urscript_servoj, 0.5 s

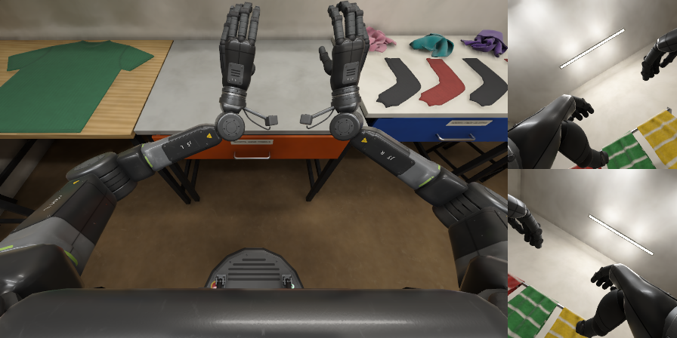R joints 50 44 -56 102 -91 -49 130, 603 -175 488, 97 20 17, -18 5 98, 75, tips 15 1 124, 21 91 125, 4 92 125, -13 92 122, -27 90 109. L joints 61 22 -72 95 -82 -59 110, 601 2 487, 97 -20 16, 18 5 -98, 75, tips 15 -2 124, 21 -92 125, 4 -92 125, -13 -92 122, -28 -94 107. Torso joints 253. Base. Head 0 54. Camera 102 -1 695, 52 0 -86, 0 -100 0
servoj([0.8738, 0.7737, -0.9761, 1.7813, -1.5903, -0.8495, 2.2661]) # right
rq_move(55) # right
set_thumb([0.015, 0.001, 0.124]) # right
set_index([0.021, 0.091, 0.125]) # right
set_middle([0.004, 0.092, 0.125]) # right
set_ring([-0.013, 0.092, 0.122]) # right
set_little([-0.027, 0.090, 0.109]) # right
servoj([1.0609, 0.3912, -1.2498, 1.6612, -1.4318, -1.0239, 1.9154]) # left
rq_move(56) # left
set_thumb([0.015, -0.002, 0.124]) # left
set_index([0.021, -0.092, 0.125]) # left
set_middle([0.004, -0.092, 0.125]) # left
set_ring([-0.013, -0.092, 0.122]) # left
set_little([-0.028, -0.094, 0.107]) # left
set_torso([0.253])
set_base([0.000, 0.000, 0.0000])
set_head([0.0011, 0.9493])

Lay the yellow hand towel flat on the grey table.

servoj([0.8243, 0.7482, -0.8945, 1.7900, -1.6294, -0.7994, 2.2643]) # right
set_thumb([0.015, 0.002, 0.124]) # right
set_ring([-0.013, 0.093, 0.122]) # right
set_little([-0.028, 0.093, 0.108]) # right
servoj([0.9811, 0.3602, -1.1305, 1.6678, -1.5034, -0.9309, 1.8985]) # left
rq_move(55) # left
set_torso([0.242])
set_base([0.000, 0.000, -0.0002])
set_head([0.0011, 0.9476])
